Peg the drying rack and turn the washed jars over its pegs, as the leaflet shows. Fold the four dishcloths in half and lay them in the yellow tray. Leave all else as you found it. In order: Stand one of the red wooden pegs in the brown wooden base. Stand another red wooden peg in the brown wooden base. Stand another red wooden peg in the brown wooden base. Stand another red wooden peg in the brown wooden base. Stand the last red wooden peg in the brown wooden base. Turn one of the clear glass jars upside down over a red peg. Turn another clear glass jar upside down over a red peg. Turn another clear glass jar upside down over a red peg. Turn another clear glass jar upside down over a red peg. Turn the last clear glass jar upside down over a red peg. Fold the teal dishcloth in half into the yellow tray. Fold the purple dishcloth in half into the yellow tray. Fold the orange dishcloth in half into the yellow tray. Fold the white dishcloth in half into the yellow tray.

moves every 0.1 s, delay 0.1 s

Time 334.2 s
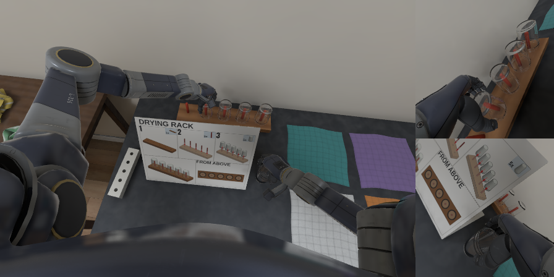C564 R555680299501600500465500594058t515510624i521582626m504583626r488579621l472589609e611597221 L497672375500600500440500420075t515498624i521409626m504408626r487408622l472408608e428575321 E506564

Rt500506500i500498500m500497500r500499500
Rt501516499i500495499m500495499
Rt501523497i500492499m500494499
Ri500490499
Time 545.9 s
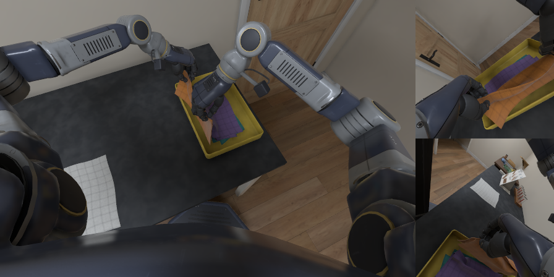C564 R499620327500600500409500459000t516544622i521558626m504555624r487552622l473554610e583589300 L479629371499600500409499459000t516455621i521440625m504440625r487444622l472442609e401562309 E506564

R503515499 L503510500
R505516500 L505510501500500502500
R508514501 L506510501499500503500
R510513503500500501500e505503495 L506509501499500504500
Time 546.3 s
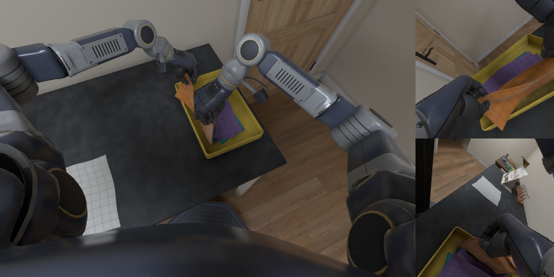C564 R501627327500600500409500459000t516544622i521558626m504555624r487552622l473554610e584592298 L480634372497600499409496459000t516455621i521440625m504440625r487444622l472442609e403564310 E506564

R512512504499500501500 L508509502499500504500
R513510504499500501500 L509508503499500503500
R513510504 L509508503499500503500
R512510504500500501500 L509507503499500504500e517498510
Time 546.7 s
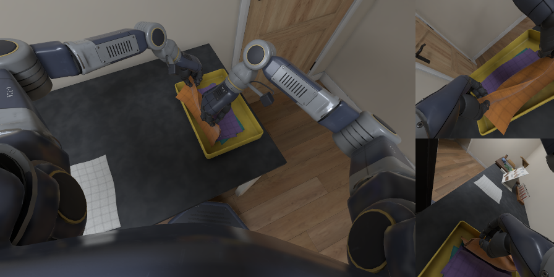C564 R506632329498600499409498459000t516544622i521558626m504555624r487552622l473554610e586594295 L483638373491600496409490459000t516455621i521440625m504440625r487444622l472442609e408565314 E506564

R512510504 L509507502498500504500e518498510
R513510504500499501500 L509506503499500503500e516500508
R512510504 L509507503499500503500
R511510504 L509507503499500503500
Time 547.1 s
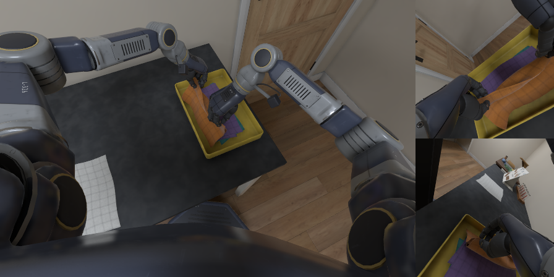C564 R511637331497600499409497459000t516544622i521558626m504555624r487552622l473554610e588596293 L487642375486599494410485460000t516455621i521440625m504440625r487444622l472442609e415564318 E506564

R512511504499501500500 L510507503499500503500
R512511504 L510507503499500503500
R512511504500500501500 L510507503499500503500
R512510504 L509506503499500503500
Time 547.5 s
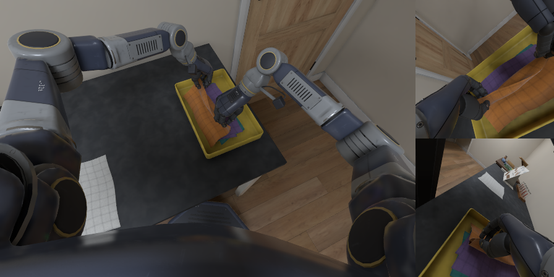C564 R516642334496600498409496459000t516544622i521558626m504555624r487552622l473554610e589598291 L491645377481598492411479460000t516455621i521440625m504440625r487444622l472442609e422565321 E506564

R512510504 L509506503499500503500
R511510504500500501500 L510506503499500503500
R511511504 L510507503499500503500
R512511504 L510507503499500504500
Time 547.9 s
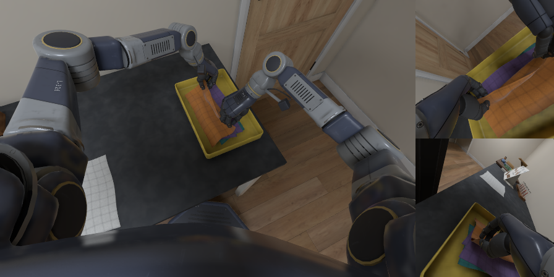C564 R521647336495600498409494459000t516544622i521559626m504555624r487552622l473554610e589599289 L495648378477597490412474461000t516455621i521440625m504440625r487444622l472442609e430567323 E506564

R512510504499500501500 L510506503499500504500
R512509504 L509506503499500503500
R510509504e500497502 L508506503499500503500
R509508504500500501500 L507505502499500503500
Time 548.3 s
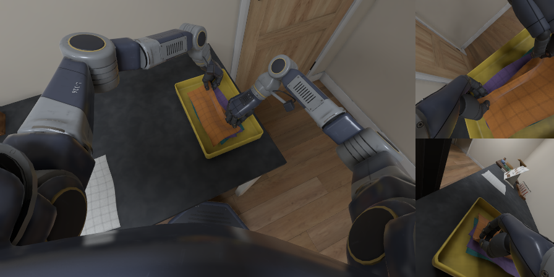C564 R526651338493600497409493459000t516544622i521559626m504555624r487552622l473554610e589600288 L499651380472595488413469461000t516455621i521440625m504440625r487444622l472442609e440569324 E506564

R508506503 L506503501
R505504501 L504502500500500501500
hold
R500500499
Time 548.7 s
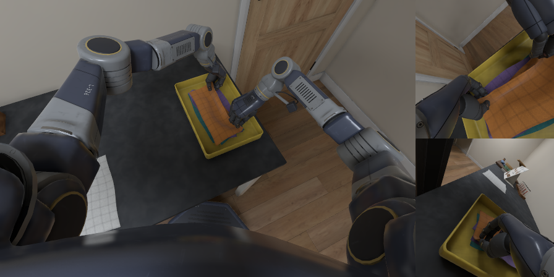C564 R529654340492600497409492459000t516544622i521559626m504555624r487552622l473554610e589600288 L501653381469594486414466461000t516455621i521440625m504440625r487444622l472442609e447571324 E506564

L500499499500500500500
hold
hold
hold
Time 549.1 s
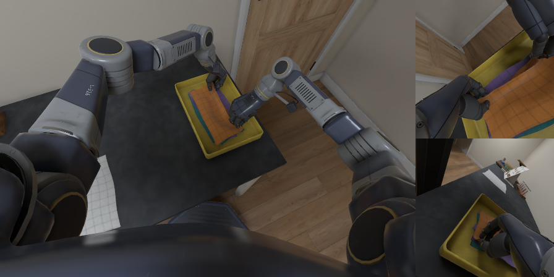C564 R529655340492600497409492459000t516544622i521559626m504555624r487552622l473554610e589600288 L502653381469594486414466462000t516455621i521440625m504440625r487444622l472442609e447571324 E506564

hold
R499499499 L498499499
hold
R499499499 L498499498
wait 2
